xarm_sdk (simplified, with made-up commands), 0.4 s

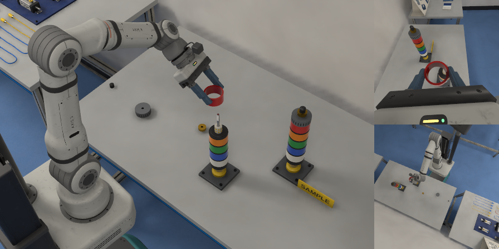R 489 -119 1103, 19 -68 -71, -96 -27 0, 58. Base. Camera -240 -897 2194, 41 51 -75, 74 -67 -6
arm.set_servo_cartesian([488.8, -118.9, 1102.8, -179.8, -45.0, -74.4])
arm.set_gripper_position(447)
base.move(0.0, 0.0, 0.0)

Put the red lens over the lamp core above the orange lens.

arm.set_servo_cartesian([468.7, -157.0, 1095.6, -180.0, -45.2, -74.3])
arm.set_gripper_position(350)
base.move(0.2, 0.0, 0.0)
